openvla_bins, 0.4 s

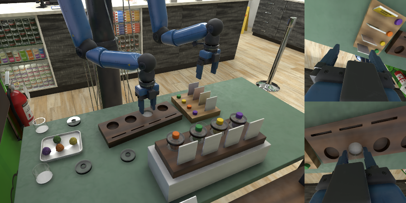R -23 32 924, -1 83 56, -86 28 -42, 48. L 270 -140 1013, -1 83 56, -83 31 -47, 94. Base. Camera 1466, 1 -83 -56

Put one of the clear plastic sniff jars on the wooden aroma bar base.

128 128 128 128 128 128 201 128 128 128 128 128 128 255 128 128 128
